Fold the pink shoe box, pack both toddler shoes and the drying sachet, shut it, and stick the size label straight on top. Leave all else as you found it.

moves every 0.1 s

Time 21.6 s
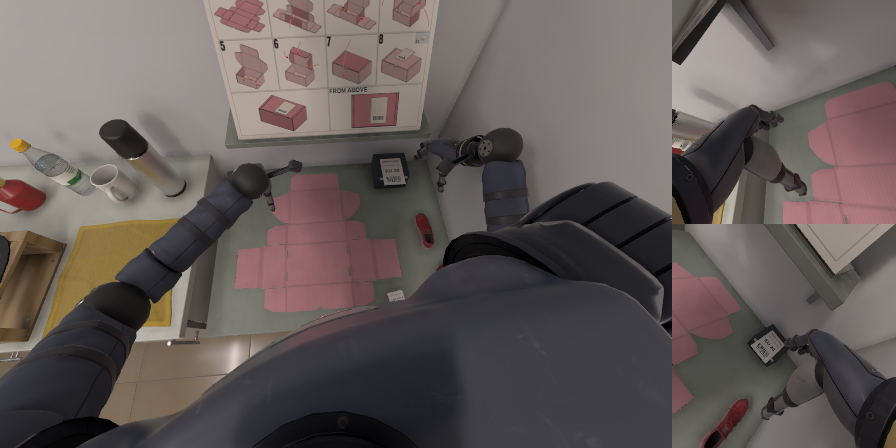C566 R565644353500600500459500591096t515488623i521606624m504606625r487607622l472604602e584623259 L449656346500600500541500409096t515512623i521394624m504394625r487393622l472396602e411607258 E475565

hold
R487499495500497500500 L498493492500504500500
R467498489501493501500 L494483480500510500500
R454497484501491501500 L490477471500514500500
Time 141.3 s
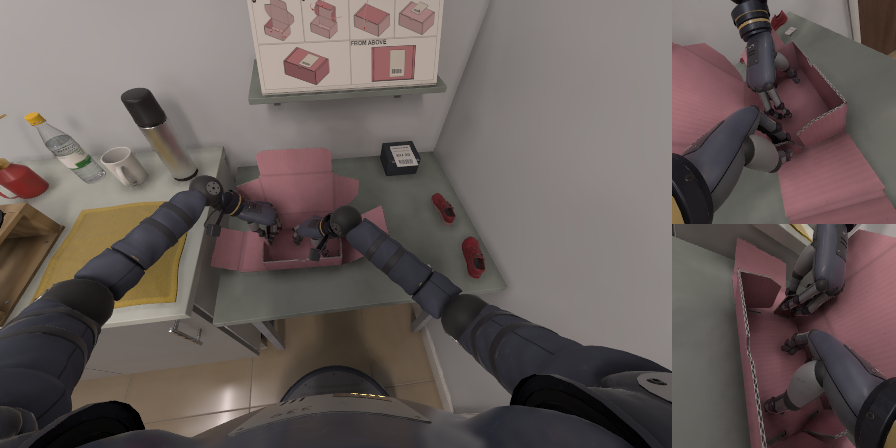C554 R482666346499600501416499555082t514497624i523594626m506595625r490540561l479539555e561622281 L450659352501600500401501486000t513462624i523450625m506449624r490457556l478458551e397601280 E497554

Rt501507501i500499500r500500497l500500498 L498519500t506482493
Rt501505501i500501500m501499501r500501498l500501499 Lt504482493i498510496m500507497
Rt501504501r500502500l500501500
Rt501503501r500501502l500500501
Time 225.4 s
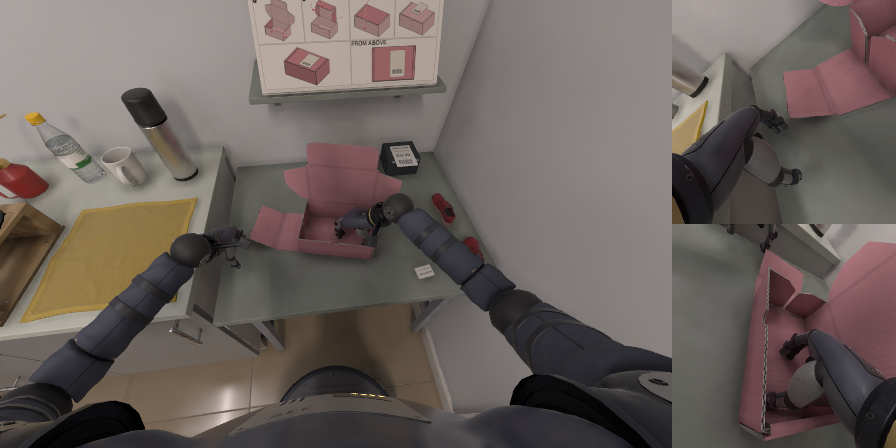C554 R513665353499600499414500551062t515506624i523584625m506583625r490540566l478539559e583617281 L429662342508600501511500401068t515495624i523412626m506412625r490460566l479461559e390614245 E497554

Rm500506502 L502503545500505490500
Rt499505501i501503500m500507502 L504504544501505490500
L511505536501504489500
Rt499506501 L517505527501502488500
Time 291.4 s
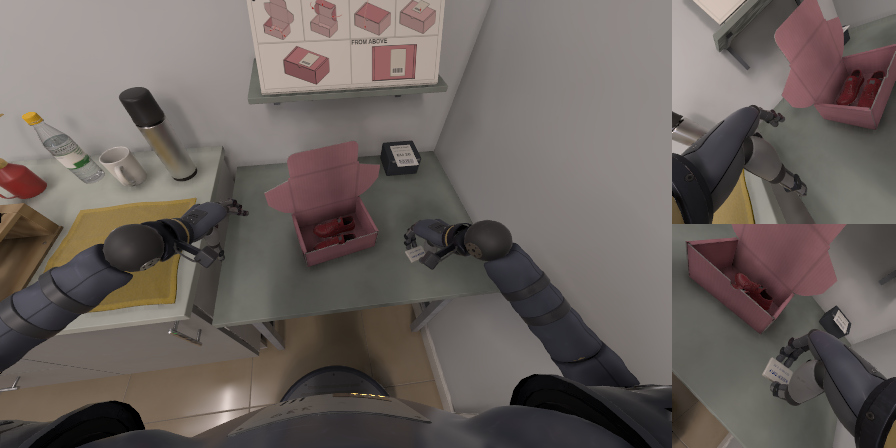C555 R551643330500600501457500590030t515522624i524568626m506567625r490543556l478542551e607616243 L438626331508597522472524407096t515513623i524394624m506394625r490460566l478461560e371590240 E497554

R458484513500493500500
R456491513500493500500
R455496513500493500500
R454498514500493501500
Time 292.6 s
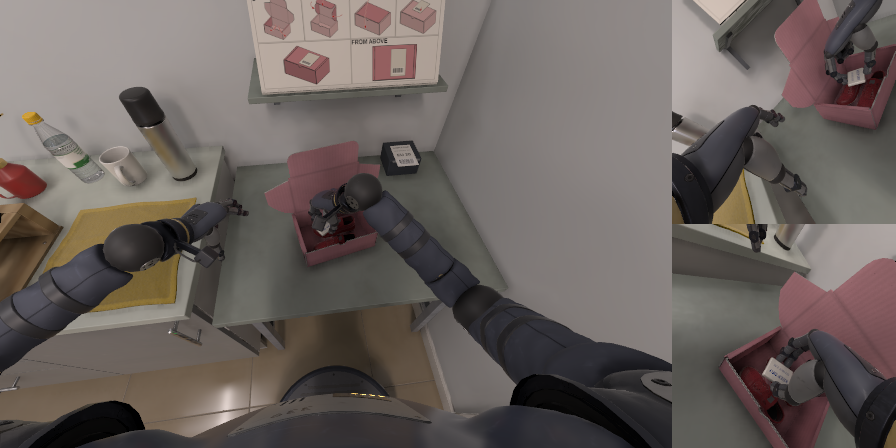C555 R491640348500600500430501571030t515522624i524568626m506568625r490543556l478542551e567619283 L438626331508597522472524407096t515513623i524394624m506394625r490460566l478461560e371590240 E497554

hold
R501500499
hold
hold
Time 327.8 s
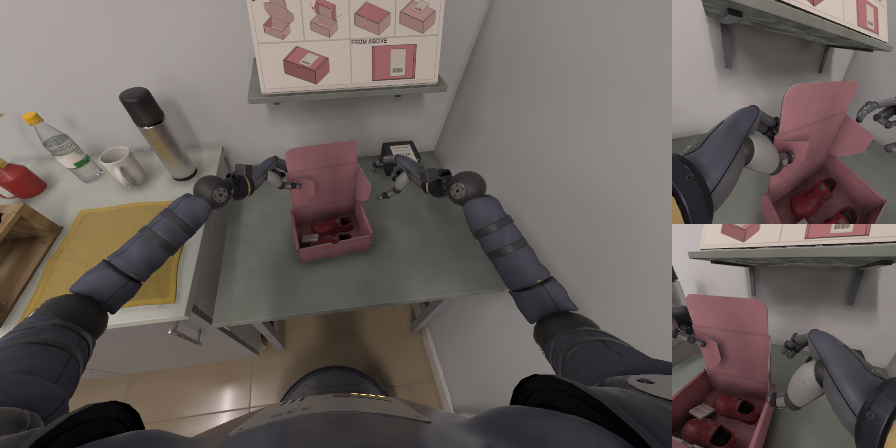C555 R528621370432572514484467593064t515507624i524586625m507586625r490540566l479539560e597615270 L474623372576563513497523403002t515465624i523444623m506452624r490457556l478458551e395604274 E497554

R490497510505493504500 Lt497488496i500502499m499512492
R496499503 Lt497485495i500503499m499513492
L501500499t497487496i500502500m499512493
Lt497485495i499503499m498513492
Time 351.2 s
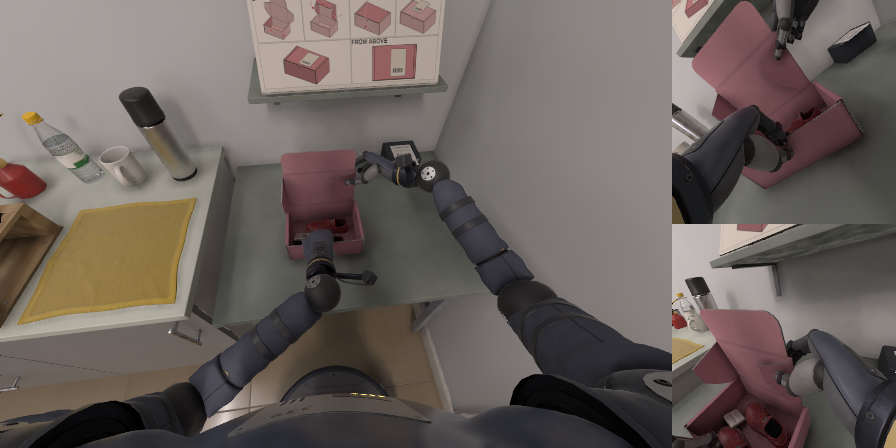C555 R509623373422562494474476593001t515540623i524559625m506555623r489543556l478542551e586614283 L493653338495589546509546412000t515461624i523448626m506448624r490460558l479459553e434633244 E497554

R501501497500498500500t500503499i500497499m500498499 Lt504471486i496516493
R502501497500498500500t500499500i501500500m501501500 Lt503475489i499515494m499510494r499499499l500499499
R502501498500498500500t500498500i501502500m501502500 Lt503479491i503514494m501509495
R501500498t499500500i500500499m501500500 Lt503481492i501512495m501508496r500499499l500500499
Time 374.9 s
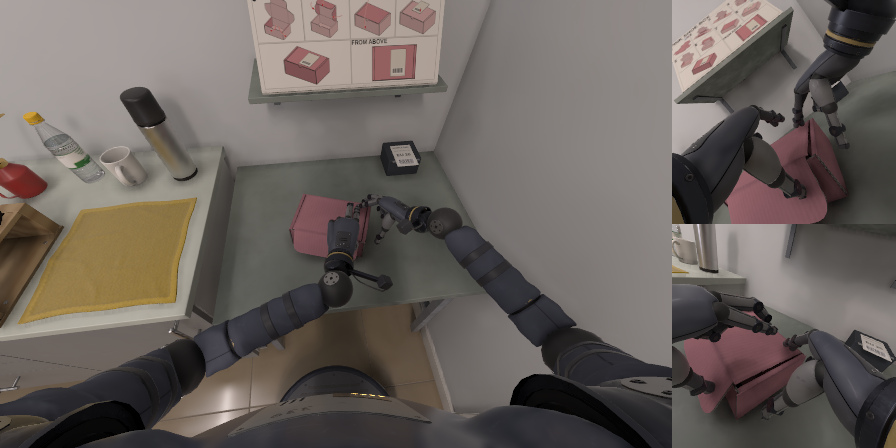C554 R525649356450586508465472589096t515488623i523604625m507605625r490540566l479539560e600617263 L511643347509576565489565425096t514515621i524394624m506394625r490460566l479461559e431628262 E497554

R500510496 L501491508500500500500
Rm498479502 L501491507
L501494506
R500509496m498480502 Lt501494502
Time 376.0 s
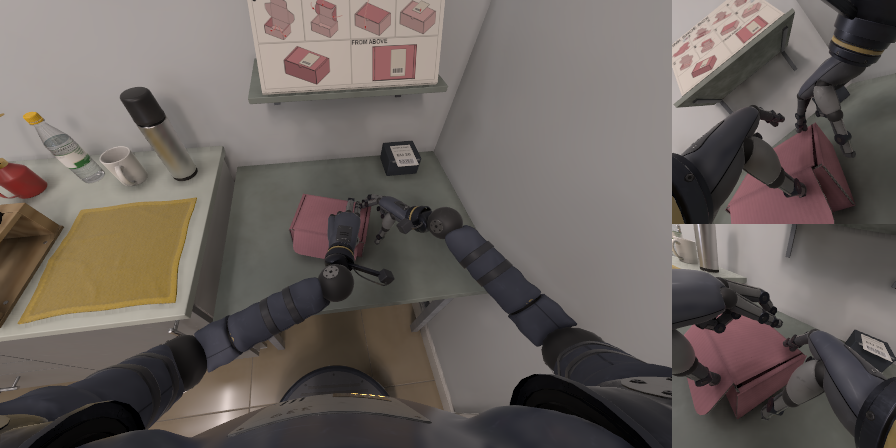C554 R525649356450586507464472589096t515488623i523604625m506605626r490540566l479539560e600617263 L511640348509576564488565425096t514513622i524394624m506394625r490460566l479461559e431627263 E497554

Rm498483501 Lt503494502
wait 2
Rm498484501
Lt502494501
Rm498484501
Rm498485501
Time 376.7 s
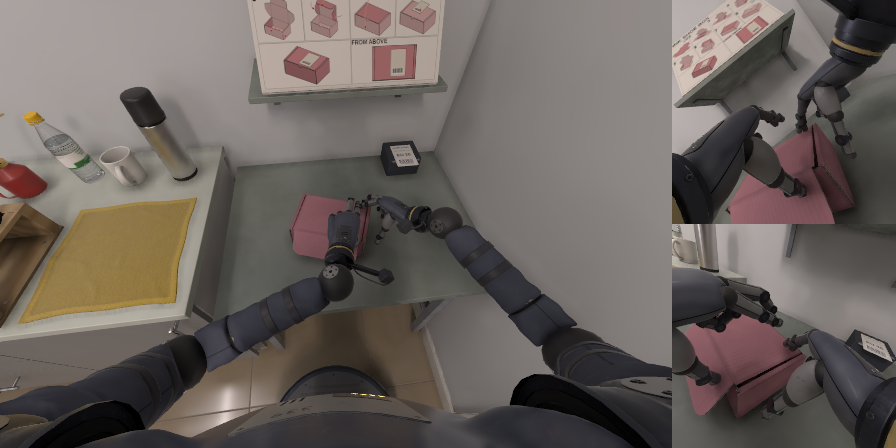C554 R525649356450586507464472589096t515488623i523604625m506605625r490540566l479539560e600617263 L511640348509576564488565425096t515513622i524394624m506394625r490460566l479461559e431627263 E497554

hold
hold
hold
Lt503496501
Rm499485502
hold
Rm499486502
Lt503495501
hold
hold
hold
hold
hold
hold
Rm498486501
hold
hold
Rm498487502
hold
hold
R500509498
hold
hold
hold
hold
hold
hold
hold
Rm497487502
Lt502496501
hold
hold
Rm498487502
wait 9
Rm498487503
hold
hold
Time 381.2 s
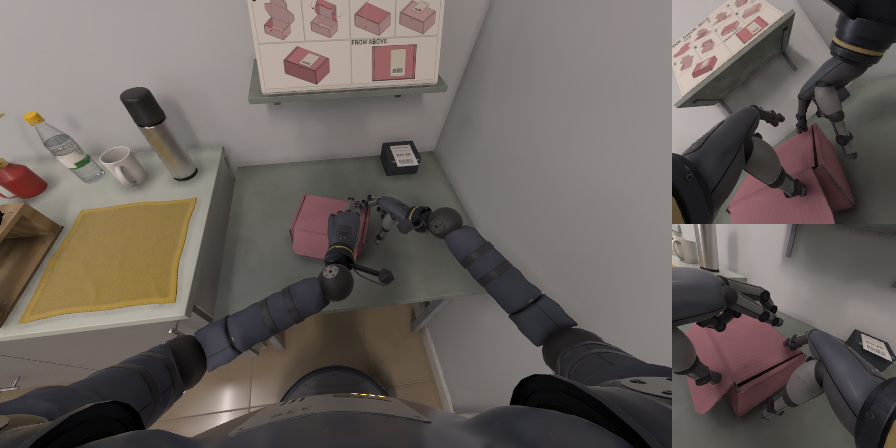C554 R525649356450586507464472589096t515488623i523604625m506606626r490540566l479539560e600617263 L511640348509576564488565425096t515513622i524394624m506394625r490460566l479461559e431627263 E497554

hold
hold
hold
Rm499488501
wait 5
Rm498488501
hold
hold
L498503493497500500500
L495504483494500501500
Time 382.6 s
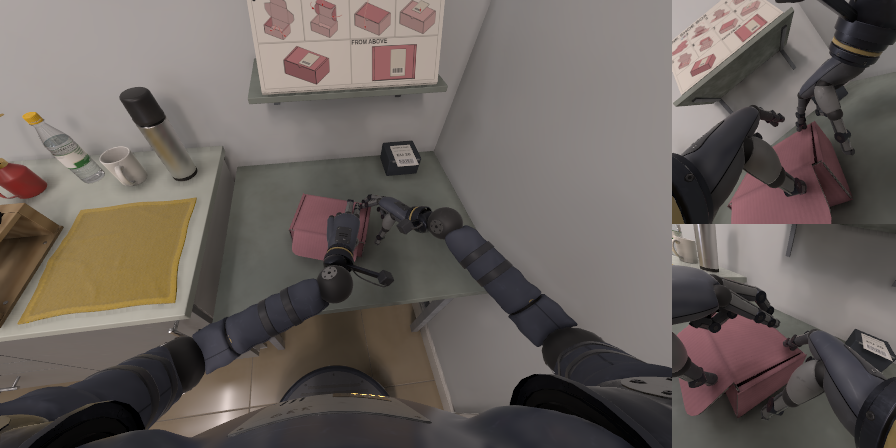C555 R525649355450586507464473589096t515488623i523604625m507606625r490540566l479539560e600617263 L511640346509578562488563423096t516510622i524394624m506394625r490460566l479461559e430627262 E497554

Rm497488502 L493502476491499501500e492502491
L493497473489499501500
L494489475488500502500t499502501
R500507498 L495482480487500502500t498503500
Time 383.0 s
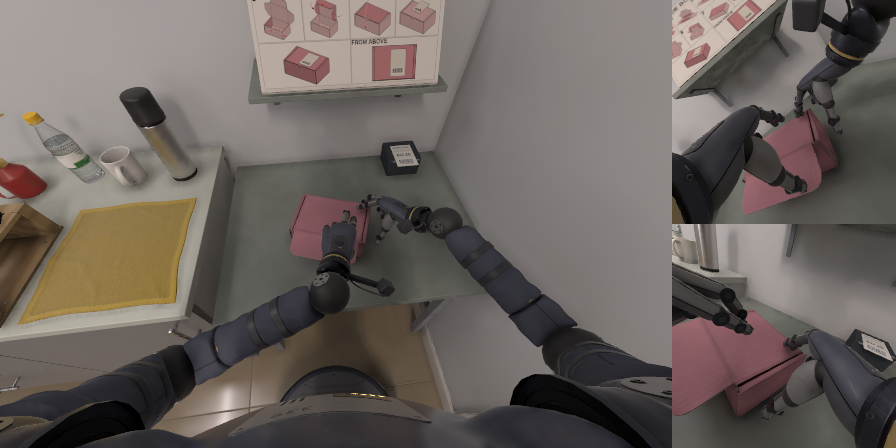C555 R525649355450586507464473589096t515488623i523604625m506606625r490540566l479539560e600617263 L507638333507588548487548413096t516511623i524394624m506394625r490460566l479461559e428628259 E497554

R500499499 L498473490486500502500t498503500
R501491502497499499500m497489503 L500469499487500502500e516493523
R502488513500498499500 L501479501491500502500
R503491524503497499500m499495501
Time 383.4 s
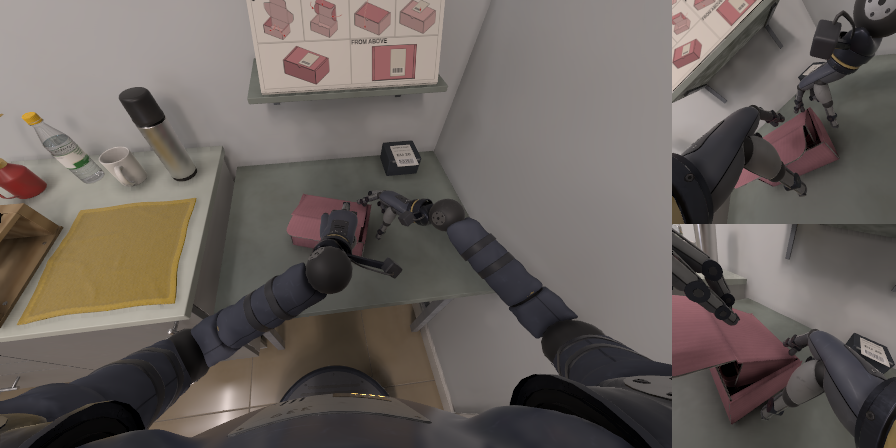C555 R525645359451587506462473588096t515488623i523604625m504596628r490540566l479539560e600616265 L507628331504594533486533407096t515512623i524394624m506393625r490460566l479461559e433626265 E497554

R502498529503497499500m501502500 L500499500
R501507529503497500500m502509498
R500517520503497500500m502510498
R500523508502497500500
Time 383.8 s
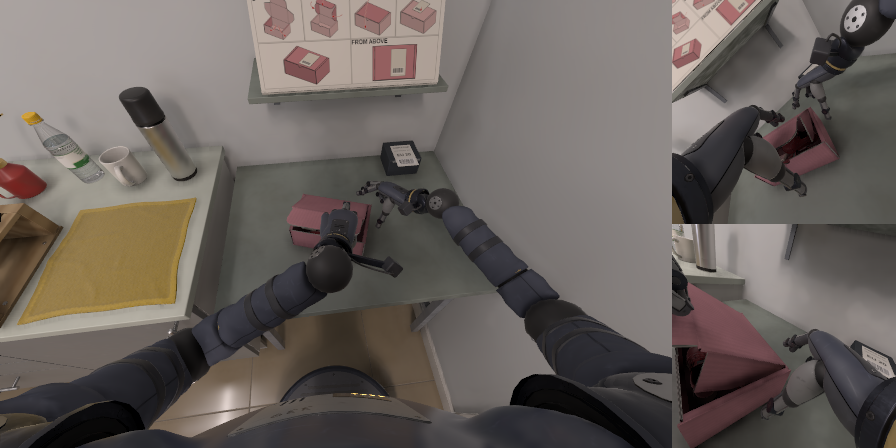C555 R526650369451587507458469585096t515488623i523604625m506605626r490540566l479539560e595614274 L507628331504594533486533407096t515512623i524394624m506393625r490460566l479461559e433626265 E497554

R498522498m501503499
R498517494500499500500
R498510495
hold
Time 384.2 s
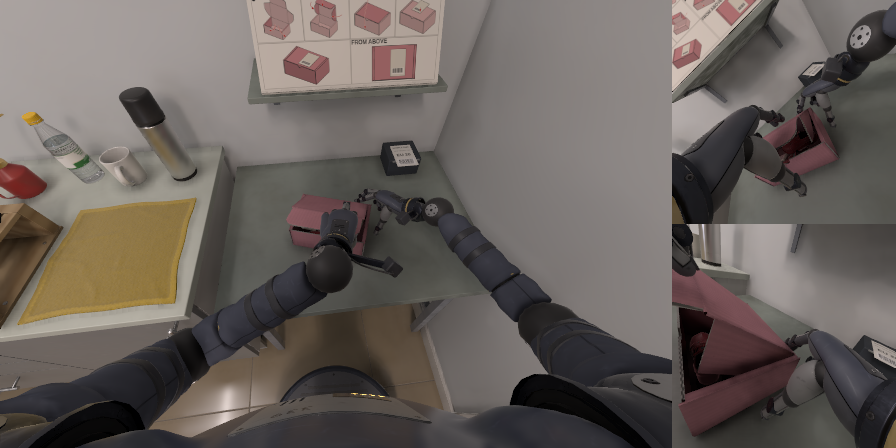C555 R525656368451587506456469584096t515488623i523604625m506606625r490540566l479539560e593616273 L507628331504594533486533407096t515512623i524394624m506393625r490460566l479461559e433626265 E497554

hold
hold
R501500499
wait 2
L500499499
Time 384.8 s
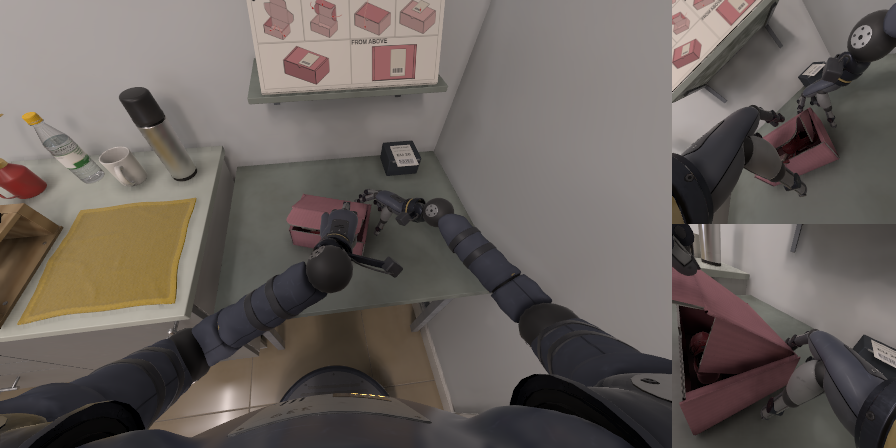C555 R525656367451587506456469584096t515488623i523604625m506606625r490540566l479539560e593616273 L507628331504594533486533407096t515512623i524394624m506393625r490460566l479461559e433626265 E497554

hold
hold
hold
R500500499500499500500 L503499507494505501500
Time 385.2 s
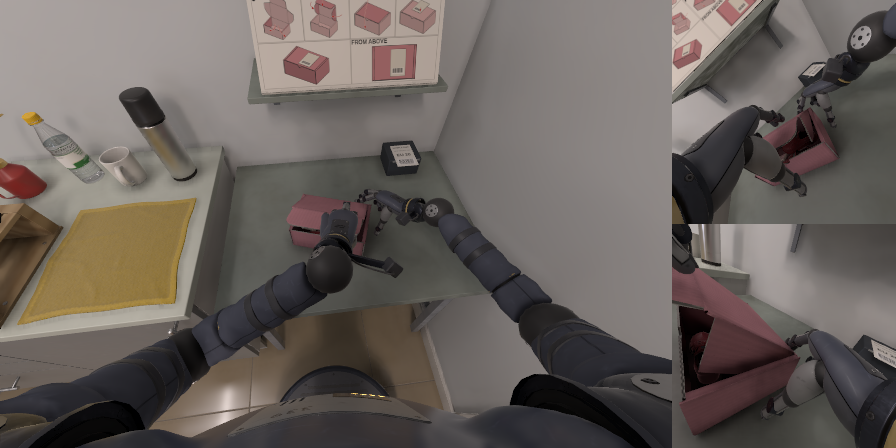C555 R525656367451587506456469584096t515488623i523604625m506606625r490540566l479539560e593616273 L507628331504594533486533407096t515512623i524394624m506393625r490460566l479461559e433626265 E497554

R500500498 L506498513488509503500
R500500499 L507497515486510503500
Ri501502499 L507497514487510503500
L505497512491508502500
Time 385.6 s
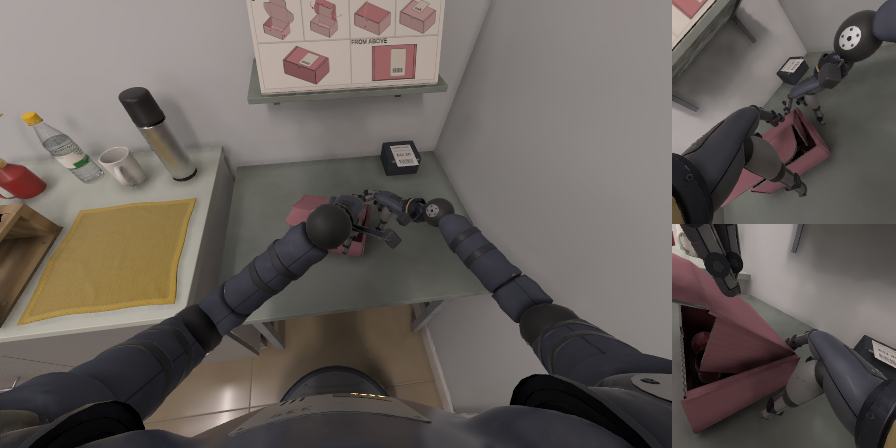C555 R525656367451587506456469584096t515488623i524604625m506606625r490540566l479539560e593616272 L510627336503599512470513405096t515512623i524394624m506393625r490460566l479461559e437622275 E497554

L503498511495504501500
L502499511
Ri500504499 L502500510
L501503508503500499500
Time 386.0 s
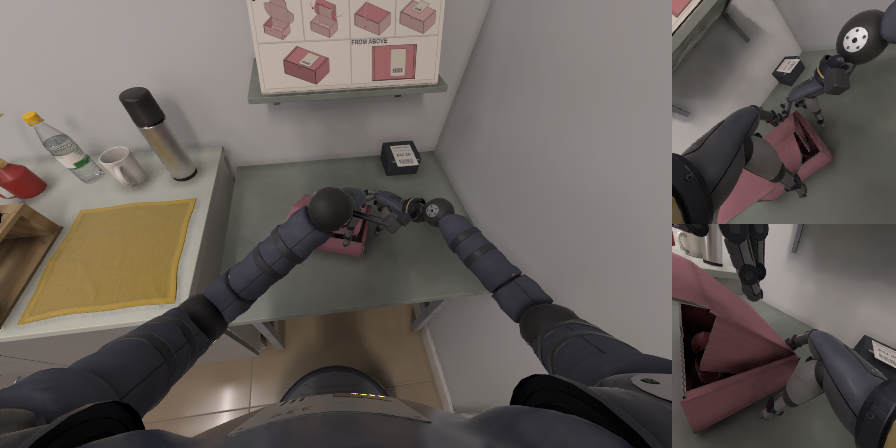C555 R525656367451587506456469584096t515488623i524606624m506606625r490540566l479539560e593616273 L511627341503599510468510406096t515514622i524394624m506393625r490460566l479461559e439619279 E497554

L500506506505499498500
L499509505508498497500t500498501
L499510505511498496500
Ri501498501 L499510504514497496500t500495502
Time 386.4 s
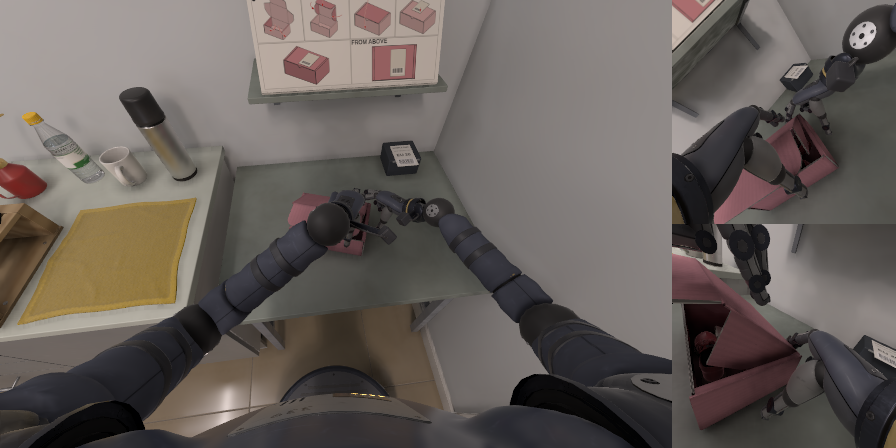C555 R525656367451587506456469584096t515488623i523609623m506606625r490540566l479539560e593616273 L511631344507597523471524407096t515515622i524394624m506393625r490460566l479461559e436622275 E497554

Ri501497501 L498510504517496495500
L498508504518496495500t500494502e488510479
Ri501496502 L499506504518496496500
Ri501496502 L499505505517496496500t499494502
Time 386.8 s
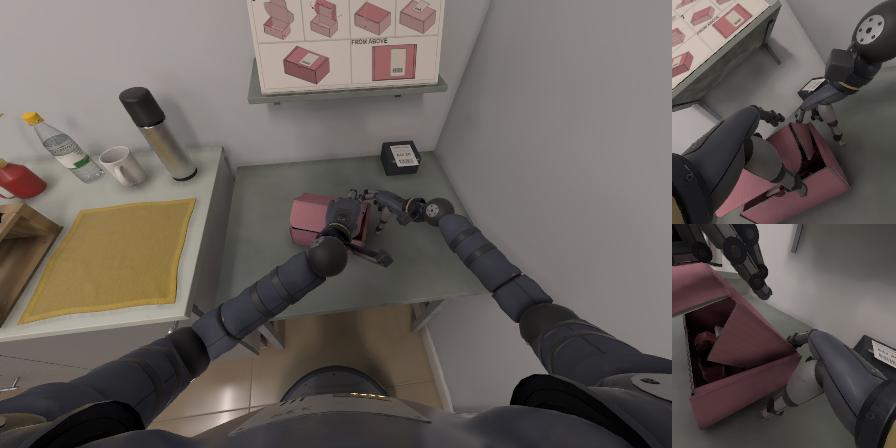C555 R525656367450587506456469584096t515488623i523609623m506606625r490540566l479539560e593616273 L511633346511587548479549415096t516513623i524394624m506393625r490460566l479461559e432626266 E497554

Ri501495502 L499504506517496496500
Ri501494502 L499502507517496496500
Ri501495502 L500501507516496497500
Ri501495502 L502502510514497497500t500498501
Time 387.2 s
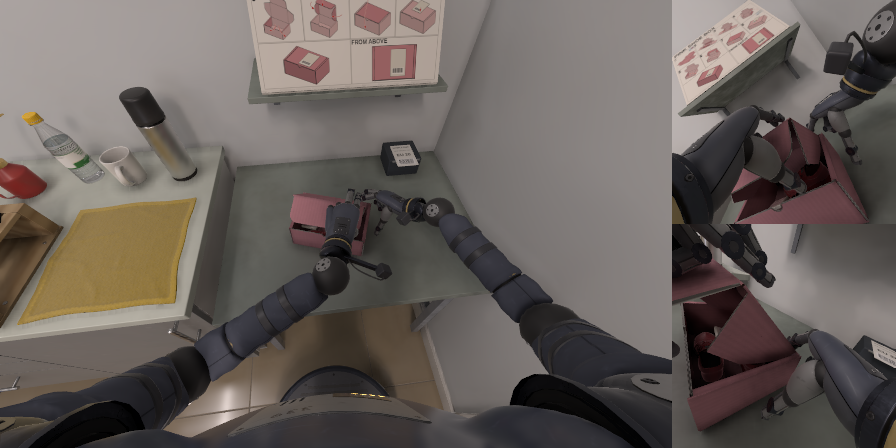C555 R525656367450587506456469584096t515488623i523607624m506606625r490540566l479539560e593616273 L511633349512573568487569429096t515510624i524394624m506393625r490460566l479461559e433629258 E497554

L503502512510499498500t500499500
Ri501494502 L502501509505500499500
hold
Ri502494502 Lt500501500r500500503
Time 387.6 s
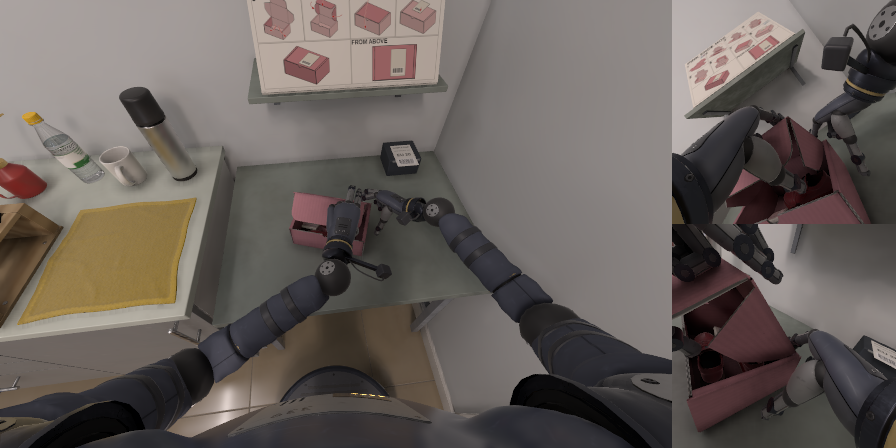C555 R525656367450587506456469584096t515488623i523606624m506606625r490540566l479539560e593616273 L511633352512568573488574434096t515510623i524394624m506393625r490460564l479461559e434630257 E497554

hold
Lt500501500
hold
Lt501500500r499500503
L500501500
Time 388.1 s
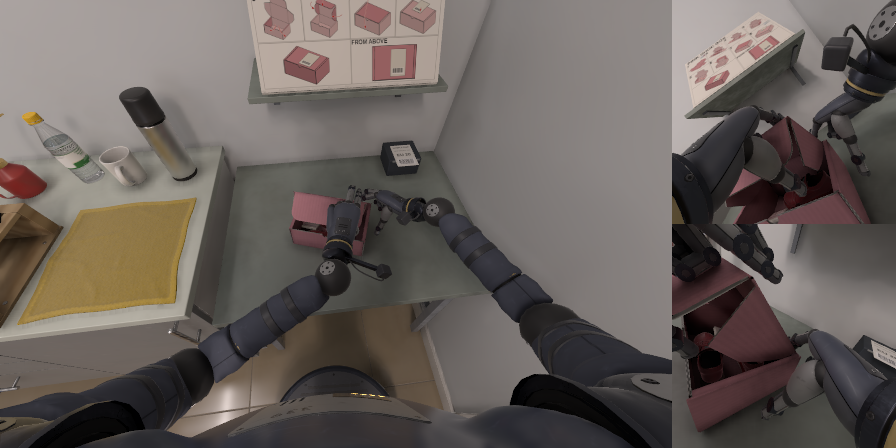C555 R525656367450587506456469584096t515488623i524606624m506606625r490540566l479539560e593616273 L512633352512567573488574434096t515513623i524394624m506393625r490460565l479461559e435630257 E497554

L498500494
Ri501494502 L496498487r500499503e491501493
L494495480498502500500e487500492
L494492476495503500500t500499500r500499500e485500492
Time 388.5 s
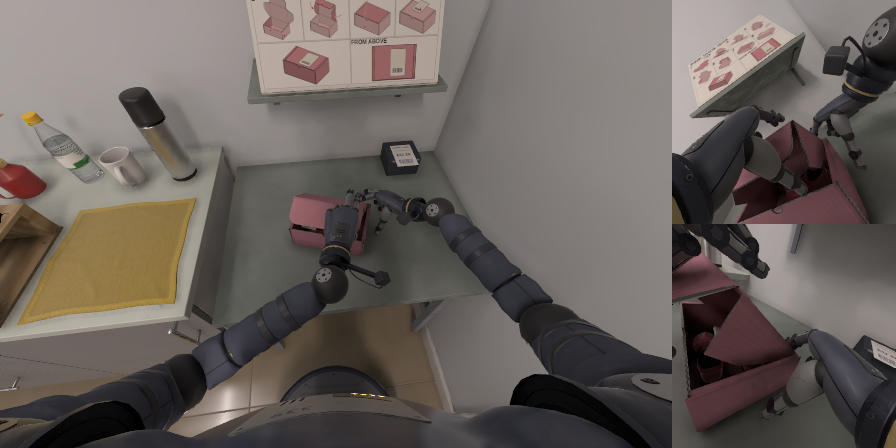C555 R525656367450587506456469584096t515488623i525605625m506606625r490540566l479539560e593616273 L510632346513568572487573433096t515512623i524394624m506393625r490460568l479461559e431630254 E497554

Ri499496501 L493490472491503502500r500500499
Ri499499500 L492489467488504503500r500500498
Ri499503499 L491491463487504503500
R500498501i499505499 L489494462487503503500e487499492
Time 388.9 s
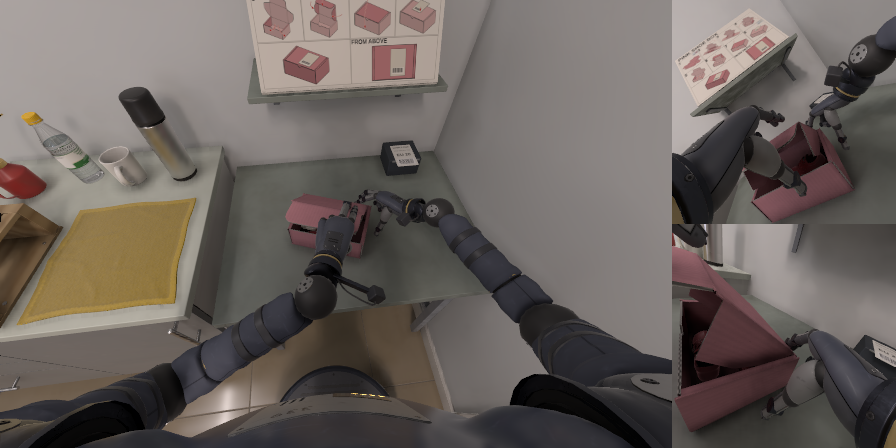C555 R525656367451587506456469584096t515488623i524602625m506606625r490540566l479539560e593616273 L506628332514579559481561423096t515512623i524394624m506393625r490459567l479461559e425630251 E497554

R500493505500500501500 L489496461487503503500e490499492
R500486508499499503500 L490498462486502504500e494500491
R500478506496497506500 L492502468486501504500e500501494
R501473502495496509500 L494507475485501504500
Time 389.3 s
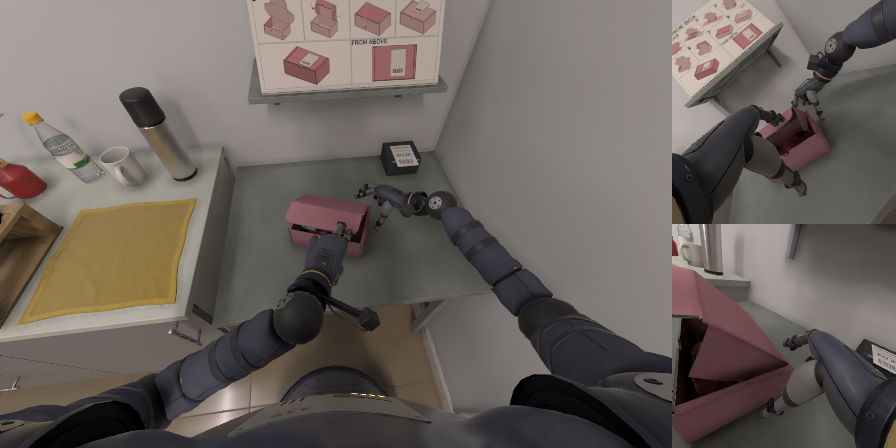C555 R525650369446584502455469584096t515488623i523604625m506606625r490540566l479539560e593614276 L502628315512590541475543413096t515512623i524394624m506393625r490459566l479461559e422630247 E497554

R500474495494495511500 L497513487484501505500
R497478489494495511500 L499515497484500505500
R495483484494495511500 L500510501490500503500
R493488479494495511500 L500504500496500501500
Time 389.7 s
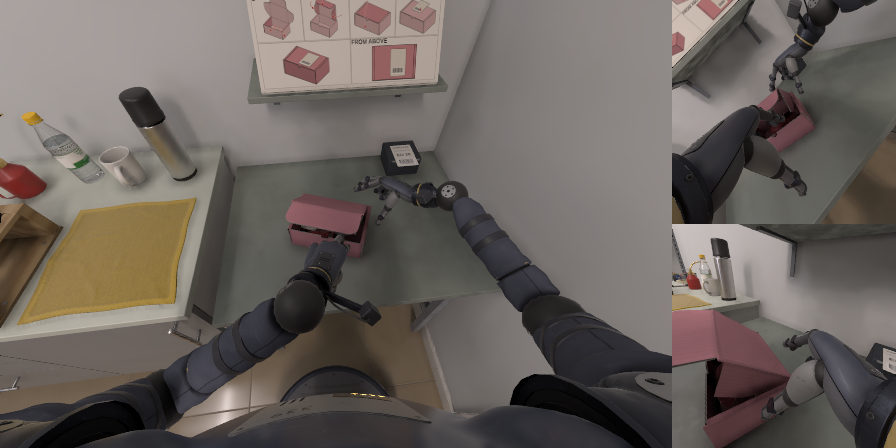C555 R523640364433574491454469583096t515488623i523604625m506606625r490540566l479539560e594614275 L501633311506597522472523407096t515512623i524394624m506393625r490459566l479461559e425630249 E497554

R492489476494495510500 L500500500
R493489478495496509500
R496494487497497506500
hold
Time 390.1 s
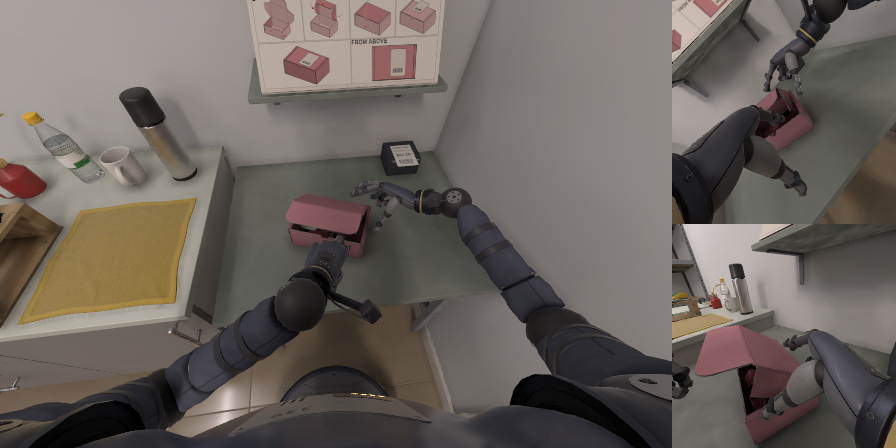C555 R520635356425564482453469583096t515488623i523604625m506606625r490540566l479539560e595616271 L501633311506598521473522406096t515512623i524394624m506393625r490459566l479461559e426631250 E497554

R499501500499500501500
hold
R500500498 L500499500
R499504492500502499500 L499496501499500500500
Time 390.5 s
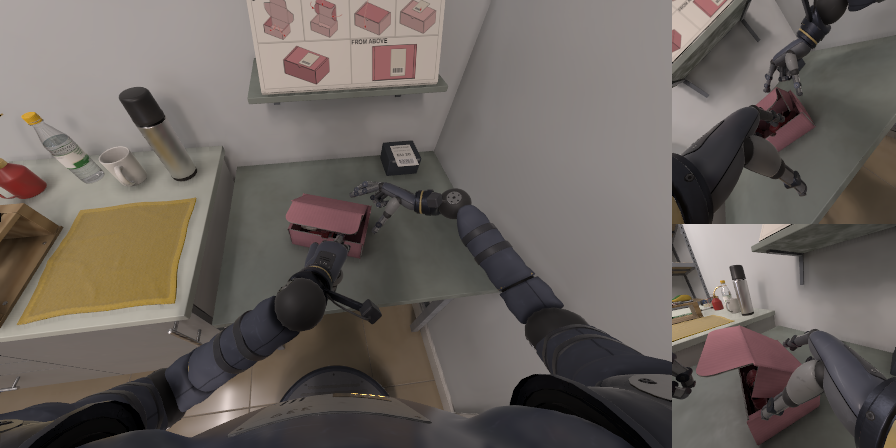C555 R520635355425563482454469583096t515488623i523604625m506606625r490540566l479539560e595616271 L501633311506598521473522406096t515512623i524394624m506393625r490459566l479461559e426630250 E497554

R497509487500503499500 L498492503498500501500
R497509488 L498490504
R498507492500501500500 L498491505498500501500
R499504496 L499495506
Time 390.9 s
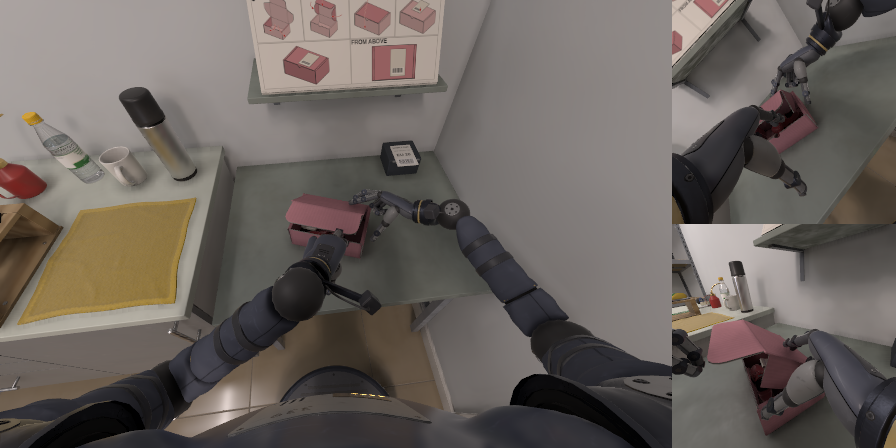C555 R519639351425564484456470585096t515488623i523604625m506606625r490540566l479539560e596618266 L500630313505598518472519406096t515512623i524394624m506393625r490459566l479461559e428630253 E497554

R499502499 L500498506
L501501505
L501502504
L500505503
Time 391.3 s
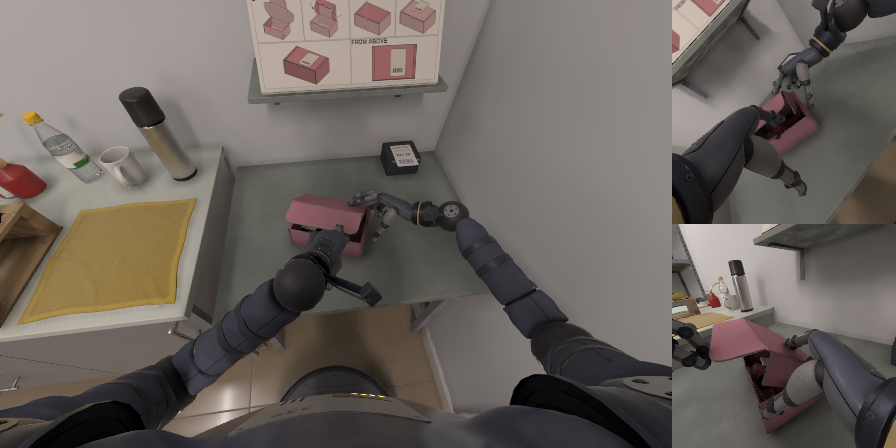C555 R519639350425564484456470585096t515488623i523604625m506607625r490540566l479539560e596618265 L500630315505598518472518406096t515512623i524394624m506394625r490459566l479461559e429630255 E497554

L500509502
L500511501
L500510501
Rm500499501 L500511502
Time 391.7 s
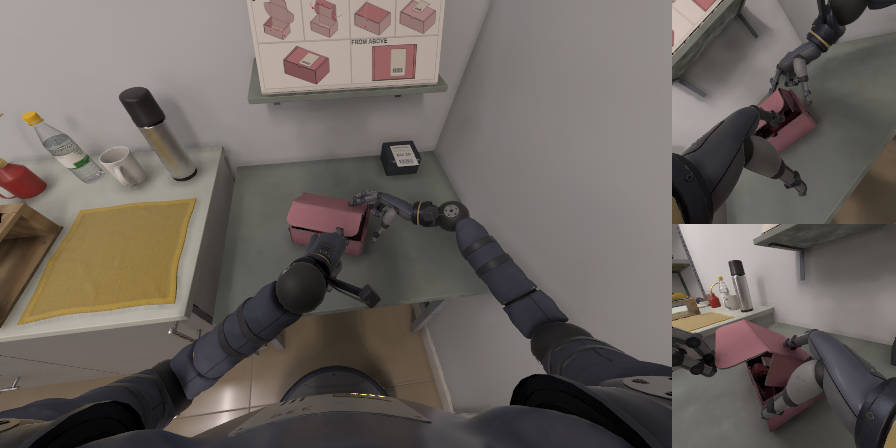C555 R519639350425564484456470585096t515488623i523604625m506607625r490540566l479539560e596618265 L500634315505598518472519406096t515512623i524394624m507395626r490459566l479461559e427630253 E497554

Rm500498501 L501513504501500499500m499498499
L501514505502500499500
L501514506m500497499
L502513507502500499500m500497500e495499500
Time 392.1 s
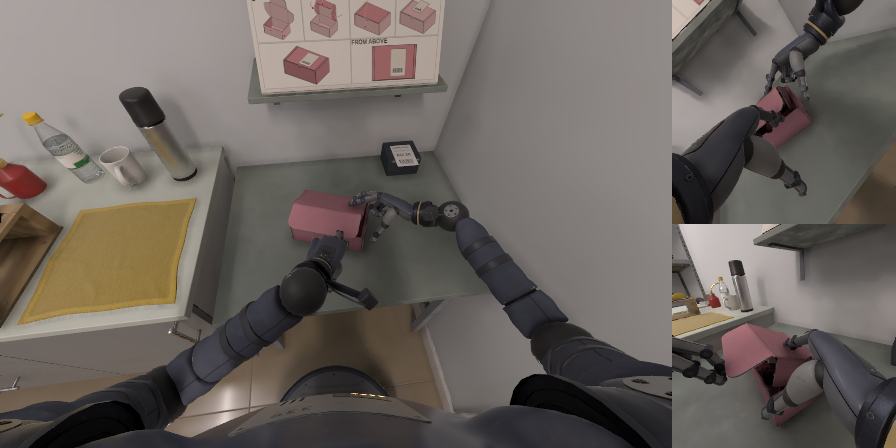C555 R519639350425564484456469585096t515488623i523604625m506607625r490540566l479539560e596618265 L501639317505598520472521406096t515512623i524394624m506395625r490459566l479461559e426630251 E497554

Re504497501 L502512509m500497500
Rm500497500 L502511510502500499500m500497500
L502510511503500499500
L502509511
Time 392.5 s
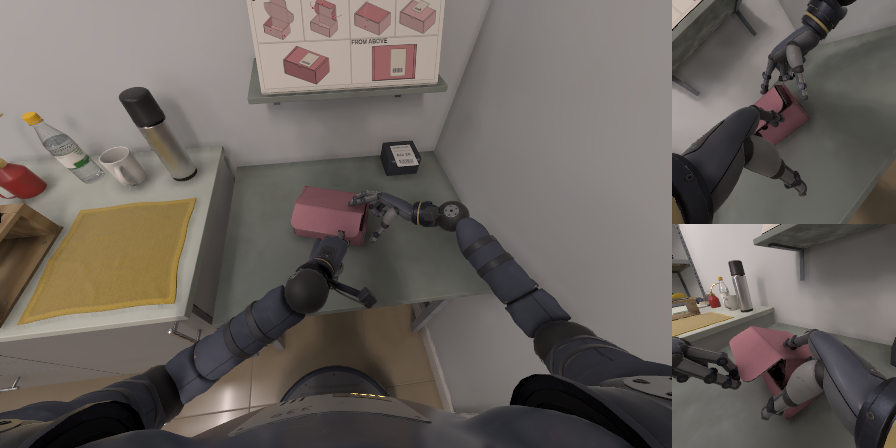C555 R519639350425564484456469585096t515488623i523604625m506608625r490540566l479539560e597617266 L502645322507597524473524407096t515512623i524394624m506395626r490459566l479461559e424630251 E497554

L503508512502500500500m500496499
Rm500496501 L503507513502500499500
Rm500495501 L503506512
L502503508m500495499
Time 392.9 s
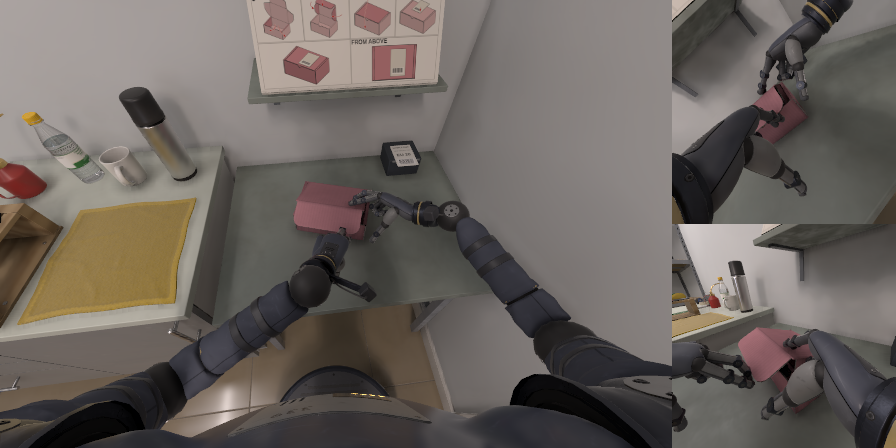C555 R519639350425564484456469585096t515488623i523604625m507609625r490540566l479539560e597617266 L503648327507596525473527407096t515512623i524394624m506395626r490459566l479461559e425630252 E497554

Rm500494501
Rm499494501 Lm499494499
Rm499494501
hold
Rm500493501
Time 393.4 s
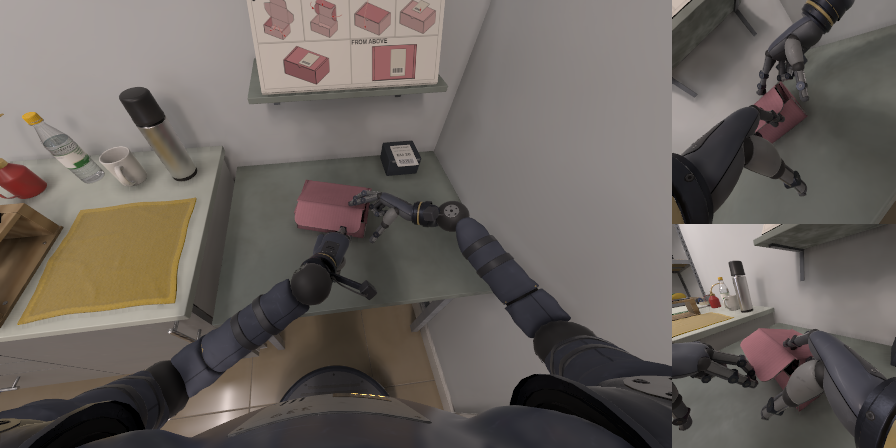C555 R519639350425564484456469585096t515488623i523604625m506608625r490540566l479539560e597617266 L504648327508596526473527408096t515512623i524394624m506394626r490459566l479461559e426630253 E497554

R500499500 Lm500494498
R502490503500497499500
R505482509501495498500
R507486521502497497500m500500501
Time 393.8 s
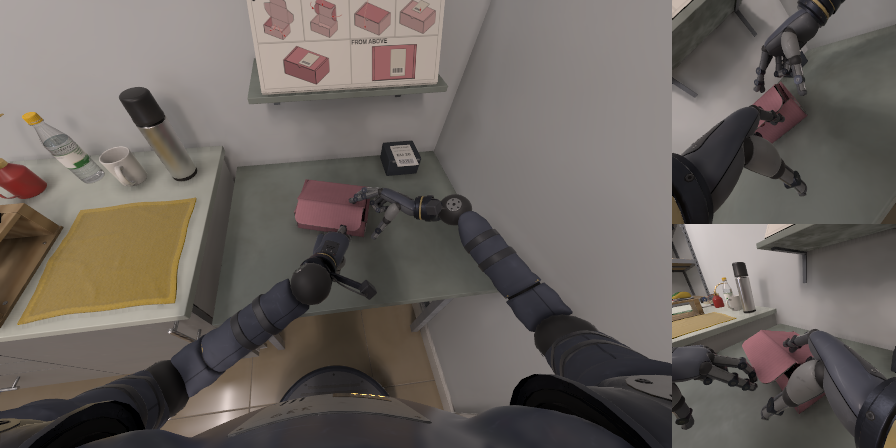C555 R520635352426565482453469583096t515488623i523604625m506601626r490540566l479539560e598615269 L503648328508596526473527408096t515512623i524394624m506390624r490459566l479461559e426630253 E497554

R507496532503500496500m500504500 Lm499500500
R507504540504502494500m500505499 Lm500501500
R508510543504503493500 L500501500500500500500m500502501
R508514543505504491500 Lm500502501
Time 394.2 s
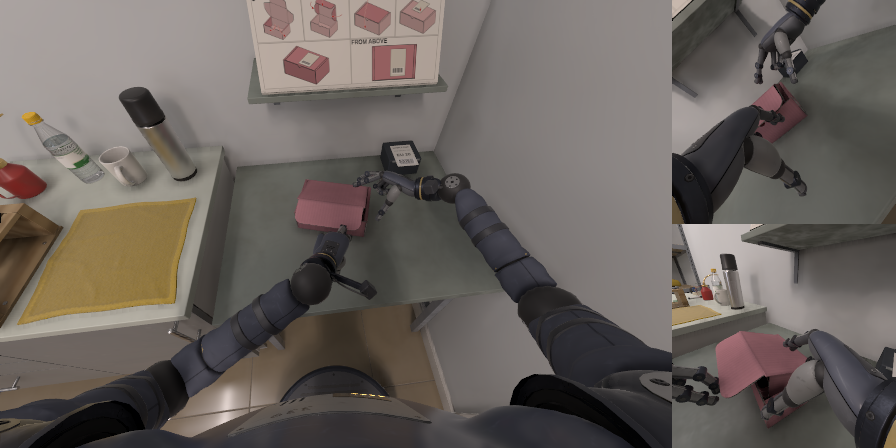C555 R523636366431571486451469582096t515488623i523604625m506606625r490540566l479539560e592612281 L503648327508596526473527408096t515512623i524394624m506390624r490459566l479461559e426630252 E497554

R507518540506505490500 Lm500503501
R506522535507506489500
R504526528507506488500
R502528515506506489500 Lm500501500
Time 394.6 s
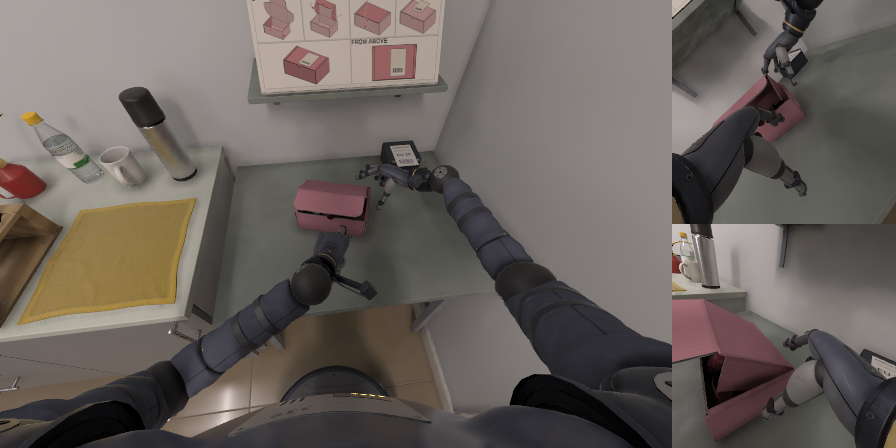C555 R527647384443582498453469583096t515488623i523604625m506606625r490540566l479539560e584608290 L504648327507596526473527408096t515512623i524394624m506393625r490459566l479461559e426630252 E497554

R500527504505505491500
R499519495504502495500
R498508492502501498500
R499503494
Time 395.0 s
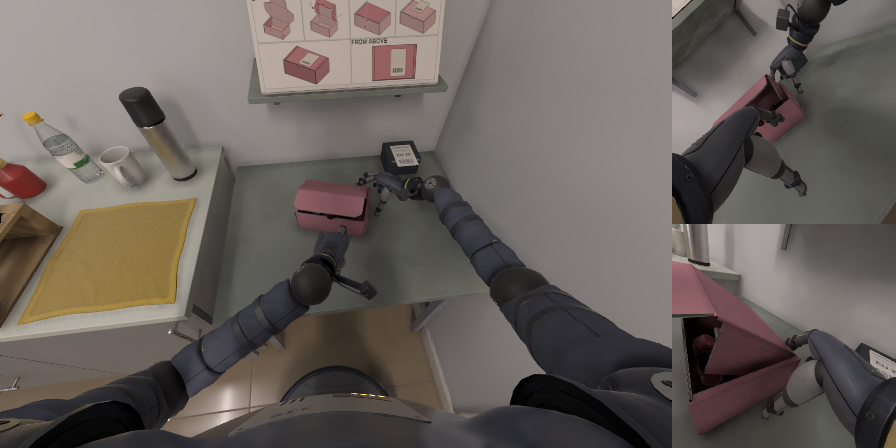C555 R527655384450587505454469583096t515488623i523605625m506607625r490540566l479539560e583611287 L504648327507596526473527408096t515512623i524394624m506393625r490459566l479461559e426630252 E497554

Ri501501500
hold
Ri501501500
L500497499
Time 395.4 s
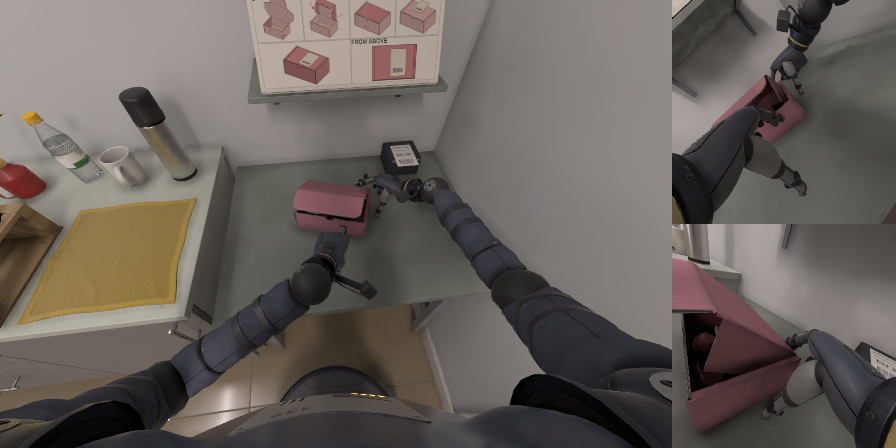C555 R527655383451587505454469583096t515488623i524606624m506607625r490540566l479539560e583611287 L504648327508596526473527408096t515512623i524394624m506393625r490459566l479461559e426630252 E497554

L501484498498497501500
L503472498496495501500
L504470500495495501500
L504475503495495502500
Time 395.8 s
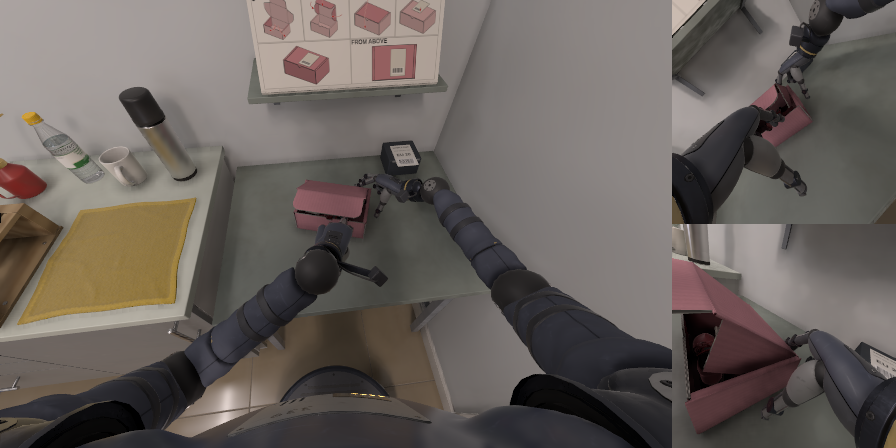C555 R526655383451587505454469583096t515488623i524606624m506607625r490540566l479539560e583611287 L504637327505598521479521405096t515512623i524394624m506393625r490459566l479461559e432630256 E497554

L503483505
L503492506498498500500
L502498506499499500500e503497508
L501502506
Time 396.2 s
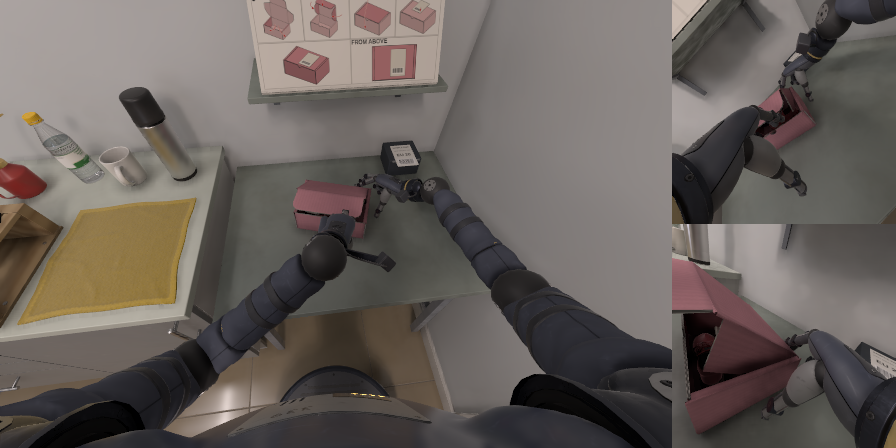C555 R527655383451587505454469583096t515488623i524606624m506607625r490540566l479539560e583611287 L506634329503598518481519404096t515512623i524394624m506395625r490459566l479461559e437629261 E497554

L500506505
L500509504
L500510504m500498500
L501510505
